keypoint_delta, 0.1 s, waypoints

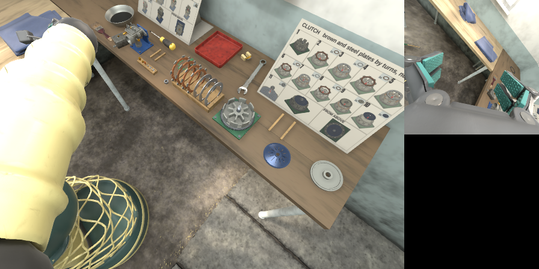R -460 400 470, -75 49 44, 29 -36 89, 112. Base. Camera 691, -2 91 42, 100 2 0

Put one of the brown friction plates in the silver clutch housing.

R502501498511486539491515467 B500500500
